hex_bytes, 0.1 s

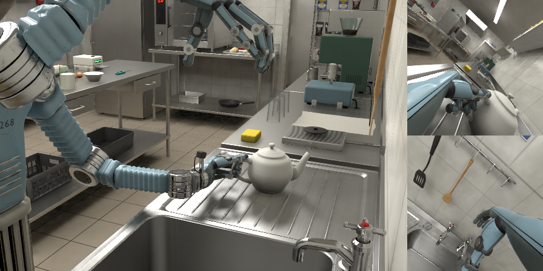R 38 94 713, 0 100 0, 93 0 -38, 108, tips 16 23 126, 25 155 127, 7 155 127, -11 156 122, -28 156 103. L 132 489 1226, 99 13 -2, -2 0 -100, 0, tips 54 -85 120, 19 -64 102, 5 -60 95, -10 -57 62, -30 -124 112. Camera 1456, 1 30 95, 100 -2 0

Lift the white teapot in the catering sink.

80080080080080080000080080080080080080080080080080080080080080080081A8027FE7F383C7F7FFF800800800800800800800800800800800800800800800
